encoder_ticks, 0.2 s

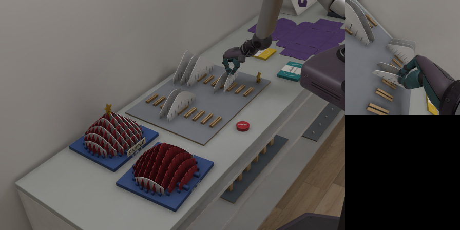R joints -5 67 -2 97 -16 -32 -3, 619 68 99, 21 -8 -98, 90 40 16, 0, tips 14 38 124, 24 51 126, 6 54 125, -10 41 61, -22 40 55. Torso joints 868. Base. Camera -657 1034 997, 73 -38 -57, -51 -86 -7
1990,2806,2023,3157,1863,1682,2012,0,14,38,124,24,51,126,6,54,125,-10,41,61,-22,40,55,868,0,0,2048

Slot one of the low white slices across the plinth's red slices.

1990,2801,2023,3160,1862,1684,2012,0,16,44,123,24,50,126,6,53,124,-10,41,61,-21,40,55,868,0,0,2048
